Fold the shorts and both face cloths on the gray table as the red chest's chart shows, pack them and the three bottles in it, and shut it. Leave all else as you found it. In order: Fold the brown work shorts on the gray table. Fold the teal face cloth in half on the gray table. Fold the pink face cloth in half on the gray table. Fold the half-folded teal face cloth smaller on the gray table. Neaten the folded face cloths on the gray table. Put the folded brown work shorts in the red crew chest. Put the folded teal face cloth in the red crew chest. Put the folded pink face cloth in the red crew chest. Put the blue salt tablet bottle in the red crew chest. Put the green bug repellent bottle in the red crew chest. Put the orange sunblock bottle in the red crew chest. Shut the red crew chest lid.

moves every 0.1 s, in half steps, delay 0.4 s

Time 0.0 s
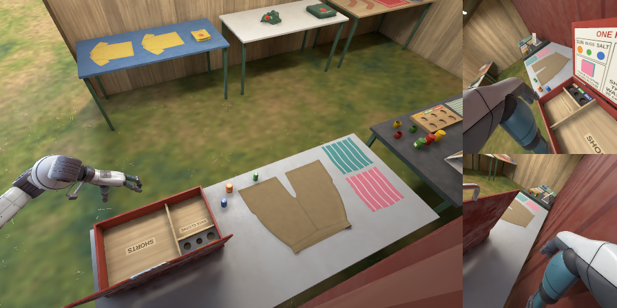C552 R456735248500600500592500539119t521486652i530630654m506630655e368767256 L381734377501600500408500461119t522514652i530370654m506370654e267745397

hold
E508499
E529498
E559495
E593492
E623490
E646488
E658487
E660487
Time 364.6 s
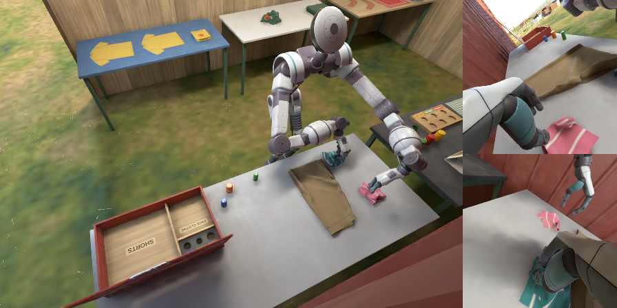C552 R691835513500600500536500407000t522551651i529571654m506569652e574787494 L715811434500600500592500540046t521475653i530409654m506410654e754765551

R500500500t499489502i500504501
Rt499488502i500505501m500505501
Rt500494501m500502501
Rt500499500i500503500
Rt500500499i500503500m500501500
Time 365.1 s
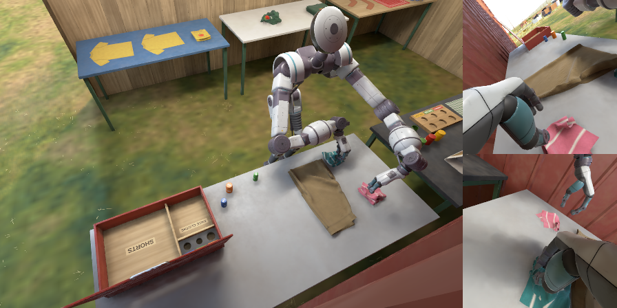C552 R691835513500600500536500407008t522545653i530573654m506574654e574787494 L715811434500600500592500540046t521475653i530409654m506410654e754765551

Rt500499500i499504500m500502500
R500502500
R500504500m500501500
Rt500498500i500502500m500502500
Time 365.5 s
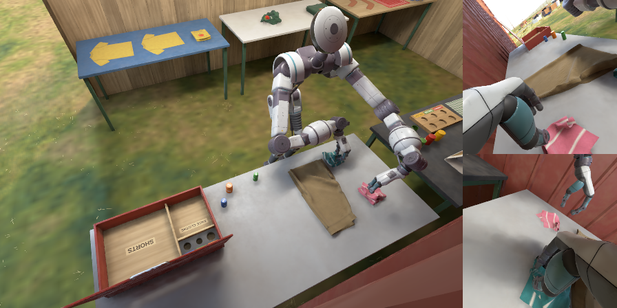C552 R691835513500600500536500407017t521540653i530577655m506576655e574787494 L715811434500600500592500540046t521475653i530409654m506410654e754765551

R498504499t500497500i500504500m500503500
hold
R500504500i501503500m500503500
Rt500499500i501502500m500503500
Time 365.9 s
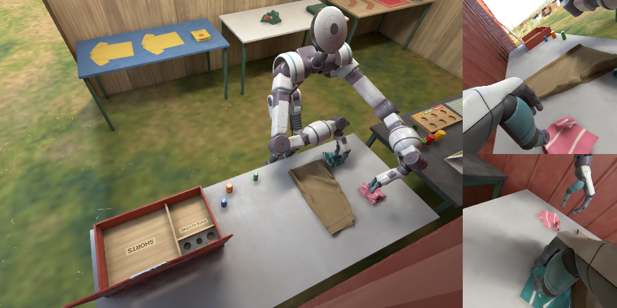C552 R691836513500600500536500407021t521538653i529580655m506578655e574787494 L715811434500600500592500540046t521475653i530409654m506410654e754765551

Rt500497500i501504500m500505500
hold
Rm500504500
R501504498t500498500i500503500m500504500
Rt500497500i500504500m500504500
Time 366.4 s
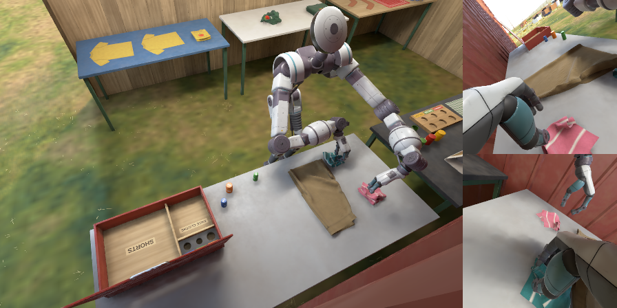C552 R691836513500600500536500407026t521535653i530583654m506581654e574787494 L715811434500600500592500540046t521475653i530409654m506410654e754765551

Rm500504500
Rt501496500i500506500m500506501
hold
Rm500504501
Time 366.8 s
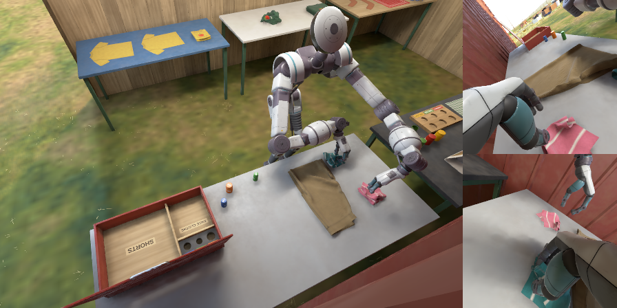C552 R691836513500600500536500407033t521532653i530586654m506586654e574787494 L715811434500600500592500540046t521475653i530409654m506410654e754765551

Rt500497500i500504501m500505501
Rt500497500
Rt500497500i500503501m500505501
Rt500496500i500505500m500506500
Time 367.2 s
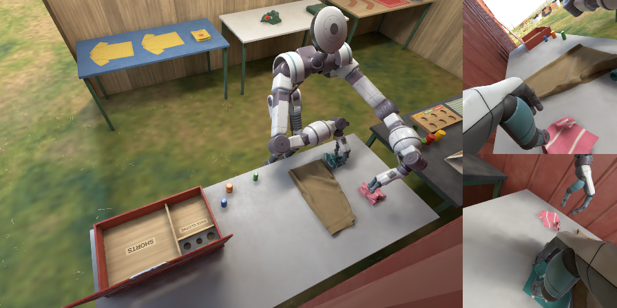C552 R691836513500600500536500407041t521529653i530590654m506590654e574787494 L715811434500600500592500540046t521475653i530409654m506410654e754765551

hold
hold
R498502499t500497500i499503500m500504500
Rt500497500i499503500m500504500
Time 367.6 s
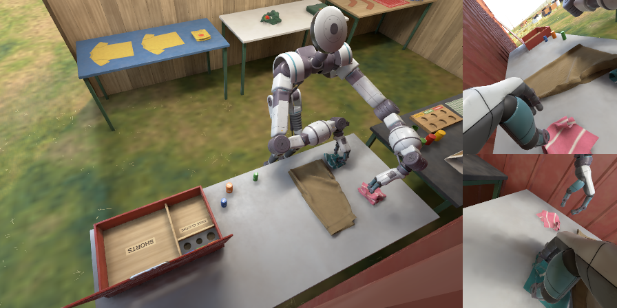C552 R691836513500600500536499407048t521526653i530593655m506593655e574787494 L715811434500600500592500540046t521475653i530409654m506410654e754765551

Rt500497500
Ri500501500
Rm500500501
Ri500499500
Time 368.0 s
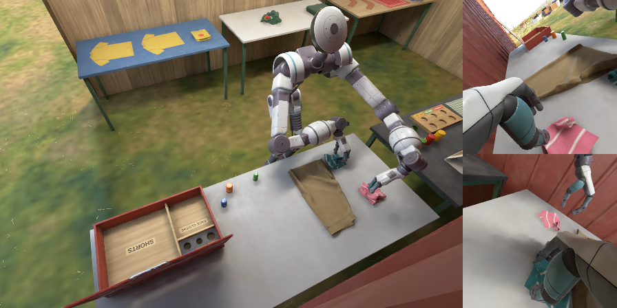C552 R691836513500600500536499407056t521522653i530598654m506598654e574787494 L715811434500600500592500540046t521475653i530409654m506410654e754765551

Rm500499501
R501500498i500498500m500499500
R501488498i501498500m500498500
R498474499i501498500
R493460496
R488452493i500499500m500499500e493474487
R481446489e488468484
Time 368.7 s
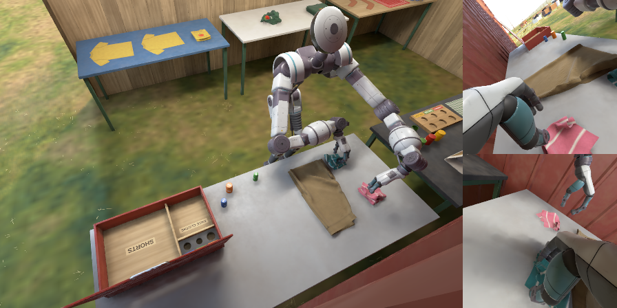C552 R691836513500600500536500407058t521520653i529598654m506598655e574787494 L715811434500600500592500540046t521475653i530409654m506410654e754765551

R476446486e481466485
R469450482
R464452478
R458458476
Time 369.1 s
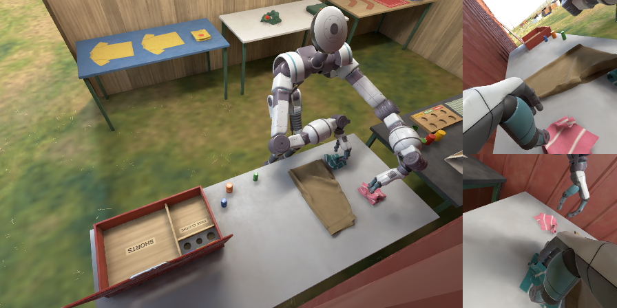C552 R690827512500600500536500407056t521520653i530596654m506597655e572782492 L715811434500600500592500540046t521475653i530409654m506410654e754765551

R456462475501500503500
R455468477
R460472477e449468497
R463480479500500500500
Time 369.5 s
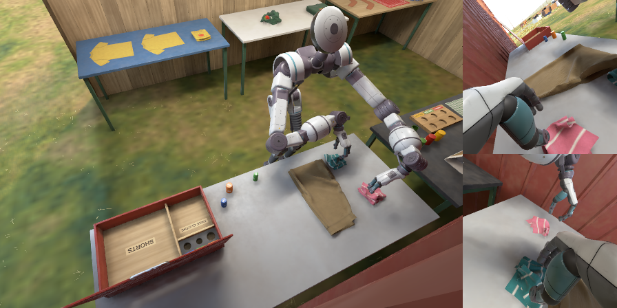C552 R683817508500600500536500407056t521520653i530596654m506596655e565777490 L715811434500600500592500540046t521475653i530409654m506410654e754765551

R471484482
R482492492
hold
hold
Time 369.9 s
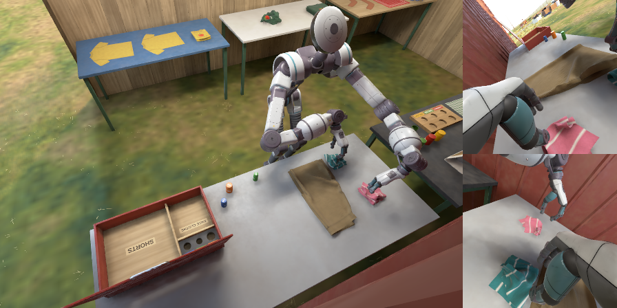C552 R674811503500600500536500407056t521520653i530596654m506596655e555771490 L715811434500600500592500540046t521475653i530409654m506410654e754765551

hold
hold
R510504499t500501500i500499500m500498500
R523506499498498499500t500504500i500498500
